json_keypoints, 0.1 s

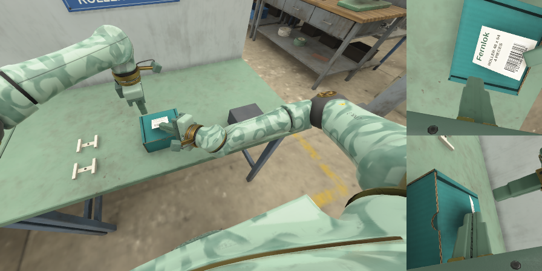R 509 -9 99, 73 63 -27, 34 0 94, 0. L 580 42 127, 0 0 -100, -100 -1 0, 0. Base. Head -20 54. Camera 151 -25 504, 55 -20 -81, -34 -94 0
{"right": {"points": [421.2, -84.1, 131.4, 505.7, -9.1, 89.8, 512.6, -9.0, 108.9]}, "left": {"points": [580.1, 42.3, 247.4, 569.8, 41.8, 127.5, 589.8, 42.0, 127.4]}, "base": [0.0, 0.0, 0.000], "head": [-0.348, 0.944]}

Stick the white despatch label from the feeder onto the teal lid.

{"right": {"points": [422.7, -84.5, 118.9, 507.2, -9.5, 77.2, 514.1, -9.4, 96.3]}, "left": {"points": [579.0, 14.1, 225.8, 569.0, 14.6, 105.8, 589.1, 14.6, 105.9]}, "base": [0.0, -0.1, 0.000]}
